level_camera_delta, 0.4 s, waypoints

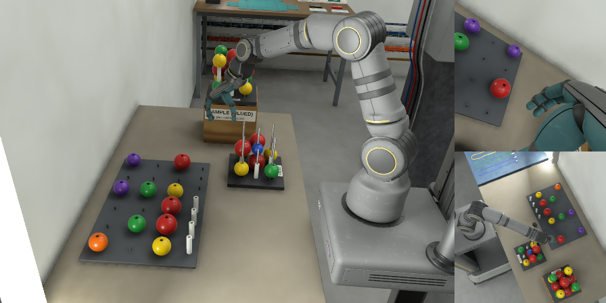R 9 555 1082, 17 98 -11, -89 20 41, 61, tips 13 3 104, 18 76 105, 3 76 105. Base. Camera 747, 2 53 85, 100 -4 0

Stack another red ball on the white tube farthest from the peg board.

R390589499506441521501t500500500i500500500m500500500 B500500500
